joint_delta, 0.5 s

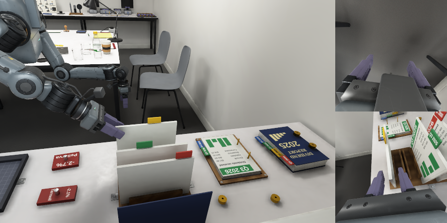R joints 39 124 -80 122 2 -4 -80, 369 -608 892, 76 -10 -64, -12 -99 0, 39. L joints 16 -8 -22 81 -6 -99 28, 491 44 635, 0 0 -100, 0 -100 0, 94. Torso joints 290. Base. Camera 303 -1183 1310, 32 79 -52, 94 -35 5

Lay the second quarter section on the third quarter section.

R500499500500500499500464
